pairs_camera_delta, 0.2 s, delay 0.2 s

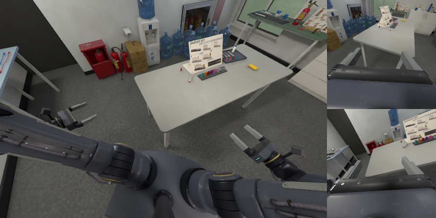R 354 104 499, -48 -66 58, 86 -23 45, 110. L -410 8 604, 66 -45 59, 73 57 -38, 110. Base. Head 14 56. Camera 760, 0 -56 -83

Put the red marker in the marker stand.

R: position x=+0 y=+0 z=+0 rotation rx=+0.0 ry=-0.1 rz=+0.0 | L: position x=+0 y=+0 z=+0 rotation rx=+0.0 ry=-0.1 rz=+0.0 | base forward=+22 left=-35 turn_left=+1.1 | head pan=-0.1 tilt=+0.0
